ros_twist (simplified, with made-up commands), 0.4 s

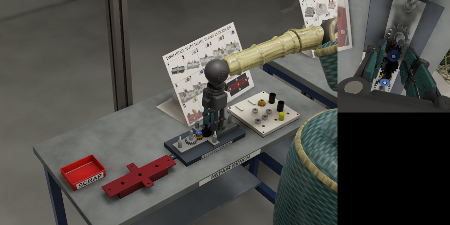R 619 -129 77, 0 -1 -100, -99 11 0, 38. Base. Camera -318 967 1211, 59 -54 -60, -68 -73 0

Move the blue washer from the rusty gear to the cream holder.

twist: {linear: {x: 0.000, y: -0.001, z: -0.001}, angular: {x: 0.00, y: 0.00, z: 0.00}}
gripper: {position: 0.001}
cmd_vel: {linear: {x: 0.000, y: 0.000}, angular: {z: 0.000}}
